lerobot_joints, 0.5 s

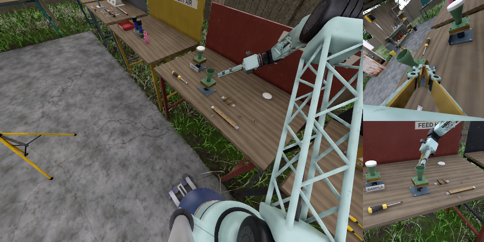R joints -3 63 69 57 82 -89, 903 335 124, -30 81 -49, 78 -8 -62, 8. Torso joints 143. Camera 42 242 710, 49 25 -84, 45 -89 0
{"j1.pos": -3.5, "j2.pos": 63.2, "j3.pos": 69.2, "j4.pos": 57.2, "j5.pos": 81.7, "j6.pos": -89.4, "grip.pos": 5, "t1.pos": 143.4}

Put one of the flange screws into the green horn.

{"j1.pos": -9.6, "j2.pos": 66.4, "j3.pos": 51.7, "j4.pos": 40.8, "j5.pos": 90.5, "j6.pos": -112.5, "grip.pos": 0, "t1.pos": 143.4}
